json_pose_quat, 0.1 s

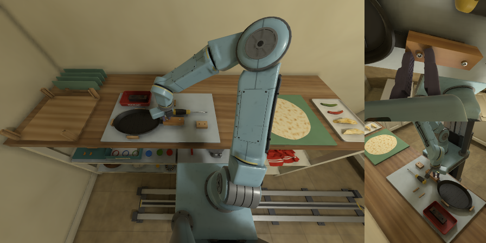R 382 264 70, 0 0 -100, 45 -89 0, 17. Camera 11 185 590, 55 0 -83, 1 -100 0
{"arm": {"position": [0.382, 0.264, 0.070], "rotation": [0.001, -0.973, -0.229, -0.001], "gripper": 0.017}}

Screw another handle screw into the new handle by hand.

{"arm": {"position": [0.381, 0.265, 0.070], "gripper": 0.000}}
